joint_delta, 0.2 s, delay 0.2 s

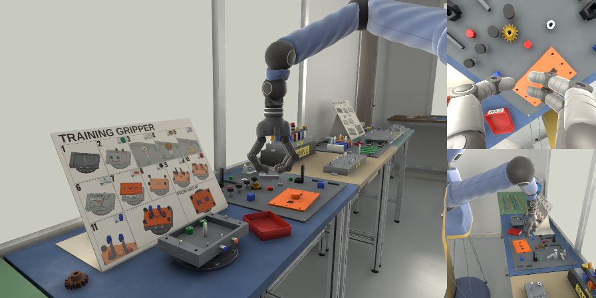R joints 121 40 -126 125 -65 10 -52, 627 -208 85, 1 0 -100, -74 -67 -1, 20, tips 0 -22 158, 15 20 160, -15 20 160. Torso joints 664. Base. Camera 185 646 342, 59 -79 -19, -80 -60 -1

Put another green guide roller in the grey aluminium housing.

R524588457470474500108501t500500500i500499500m500500500 B500500500
